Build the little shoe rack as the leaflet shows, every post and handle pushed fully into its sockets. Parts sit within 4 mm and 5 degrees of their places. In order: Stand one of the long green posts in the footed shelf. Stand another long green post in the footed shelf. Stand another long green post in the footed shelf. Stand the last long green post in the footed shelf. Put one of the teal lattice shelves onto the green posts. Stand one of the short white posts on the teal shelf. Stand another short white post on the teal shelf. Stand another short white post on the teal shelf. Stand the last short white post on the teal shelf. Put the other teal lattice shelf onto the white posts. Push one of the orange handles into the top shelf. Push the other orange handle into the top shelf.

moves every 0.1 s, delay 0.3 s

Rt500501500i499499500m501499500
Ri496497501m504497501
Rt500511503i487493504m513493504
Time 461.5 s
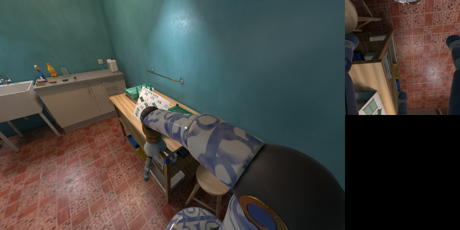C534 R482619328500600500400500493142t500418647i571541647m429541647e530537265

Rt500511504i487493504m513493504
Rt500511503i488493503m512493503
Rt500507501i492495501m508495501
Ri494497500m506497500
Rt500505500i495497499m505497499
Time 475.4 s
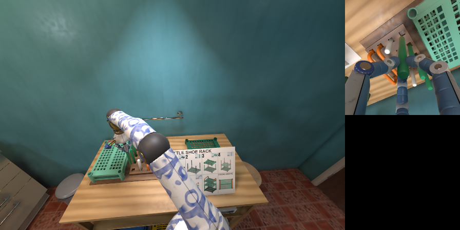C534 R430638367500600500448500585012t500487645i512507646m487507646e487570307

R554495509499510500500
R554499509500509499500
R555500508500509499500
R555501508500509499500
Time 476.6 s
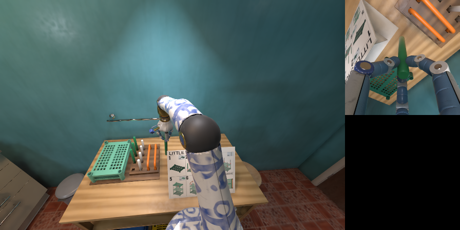C534 R496630376500600500482500598012t500487645i512507646m487507646e517548299

R555502508500508500500
R555501509500509499500
R554501509500509499500
R554502509500509500500
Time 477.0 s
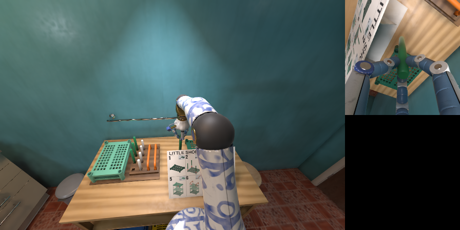C534 R519631379499600500495500600012t500487645i512507646m487507646e524548300

R555503508500509500500m529485479
R555503508500509499500
R554503508500509499500
R554503508501509499500
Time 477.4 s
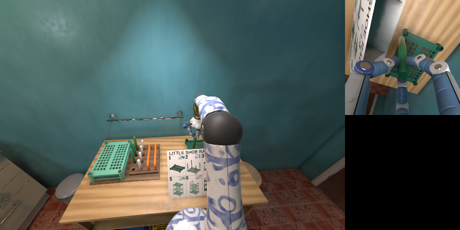C534 R543632383499600500508500600012t500487645i512507646m487507646e531549305

R555504508501508499500
R555504508500508500500
R555505509500508500500
R554507509501508499500
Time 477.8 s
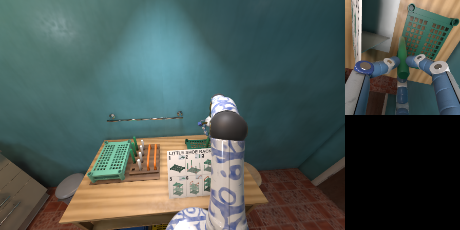C534 R566634386500600500521500598012t500487645i512507646m487507646e539554311

R553511508501509499500
R550516507500509500500
R541527507500508500500
R530535505501506499500
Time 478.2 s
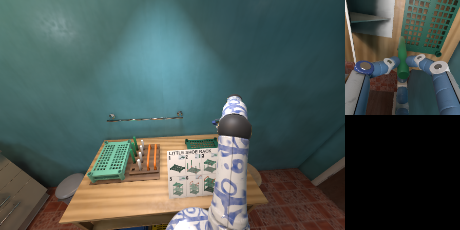C534 R590637389500600500533500594012t500487645i512507646m487507646e551563319

R516533503
R505526501
R500515500
hold
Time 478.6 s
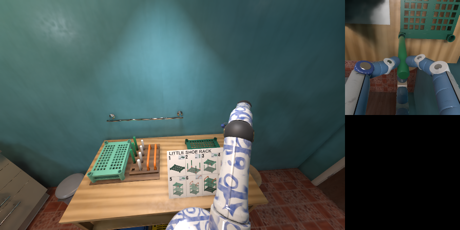C534 R603650391500600500542500591012t500487645i512507646m487507646e559573325

hold
hold
R500505498501500499500
R500511497502500499500
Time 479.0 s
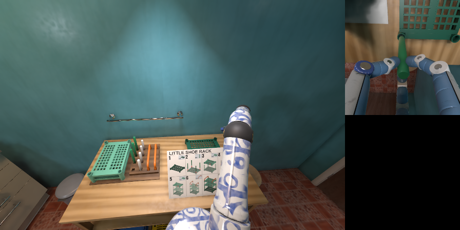C534 R604654391500600500541500591012t500487645i512507646m487507646e559574325

R499512497
R499511499i472483478m529486478
R500511500
R500511500
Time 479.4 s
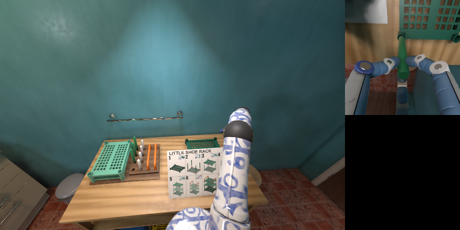C534 R604657391501600502541498591012t500487645i512507646m487507646e558573325

R500511500
R500510500
hold
hold
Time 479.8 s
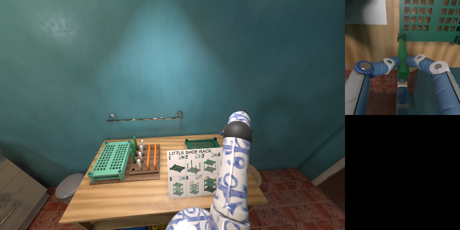C534 R603662391501600502541498591012t500487645i512507646m488507646e558574326

R500503500
hold
Rt500516491i478487485m523489485
Rt500506497i492495496m508496496
R500502500t500499500i501500500m499500500
R500501500t500499500i501500500m499500500
